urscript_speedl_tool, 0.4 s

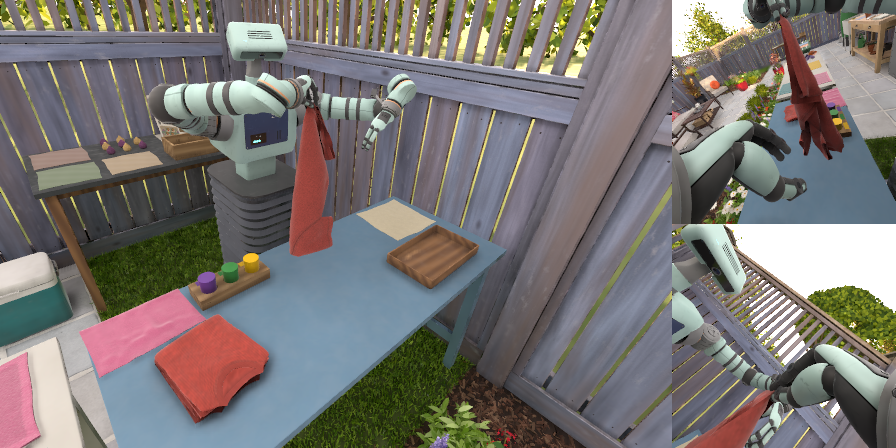R -57 196 918, 32 68 66, 28 -73 62, 0, tips 10 34 105, 18 39 104, 3 41 107. L 117 348 1054, -34 93 13, 31 -2 95, 35, tips 13 -15 104, 18 -63 105, 4 -63 105. Base. Camera 775, 2 53 85, 100 -4 0

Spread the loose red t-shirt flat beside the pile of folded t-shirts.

speedl(in_tool([0.034, -0.002, 0.015, 0.06, 0.43, -0.40]), a=5) # right
rq_move(255) # right
set_thumb([0.000, 0.000, 0.000]) # right
set_index([0.000, 0.000, 0.000]) # right
set_middle([0.000, 0.000, 0.000]) # right
speedl(in_tool([0.060, -0.036, -0.053, -0.04, 0.33, 0.15]), a=5) # left
rq_move(142) # left
set_thumb([0.000, 0.000, 0.000]) # left
set_index([0.000, 0.000, 0.000]) # left
set_middle([0.000, 0.000, 0.000]) # left
set_base([0.000, 0.000, 0.000])
